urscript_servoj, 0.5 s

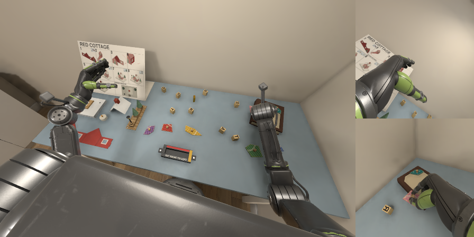R joints 26 18 -21 94 -14 -80 103, 607 -268 85, 58 19 -79, 31 -95 -1, 1, tips 15 34 125, 16 57 126, 6 44 65, -10 41 58, -21 41 53. L joints -13 20 45 119 100 -40 17, 415 402 302, 70 -72 0, -67 -66 -35, 96, tips 15 12 123, 21 -106 124, 4 -106 125, -13 -107 122, -28 -104 102. Torso joints 450. Base. Camera 90 21 607, 54 16 -83, 28 -96 0
servoj([0.4473, 0.3105, -0.3591, 1.6365, -0.2418, -1.3901, 1.8043]) # right
rq_move(252) # right
set_thumb([0.015, 0.034, 0.125]) # right
set_index([0.016, 0.057, 0.126]) # right
set_middle([0.006, 0.044, 0.065]) # right
set_ring([-0.010, 0.041, 0.058]) # right
set_little([-0.021, 0.041, 0.053]) # right
servoj([-0.2330, 0.3549, 0.7833, 2.0717, 1.7370, -0.7059, 0.2888]) # left
rq_move(0) # left
set_thumb([0.015, 0.012, 0.123]) # left
set_index([0.021, -0.106, 0.124]) # left
set_middle([0.004, -0.106, 0.125]) # left
set_ring([-0.013, -0.107, 0.122]) # left
set_little([-0.028, -0.104, 0.102]) # left
set_torso([0.450])
set_base([0.000, 0.000, 0.0000])

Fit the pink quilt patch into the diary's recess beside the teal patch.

servoj([0.5080, 0.4273, -0.2331, 1.4113, -0.1625, -1.2361, 1.7937]) # right
rq_move(254) # right
set_thumb([0.016, 0.043, 0.122]) # right
set_index([0.017, 0.049, 0.123]) # right
set_middle([0.006, 0.045, 0.065]) # right
set_ring([-0.010, 0.042, 0.057]) # right
set_little([-0.021, 0.041, 0.052]) # right
servoj([-0.2328, 0.3545, 0.7837, 2.0700, 1.7388, -0.7067, 0.2862]) # left
set_base([0.000, 0.000, 0.0001])
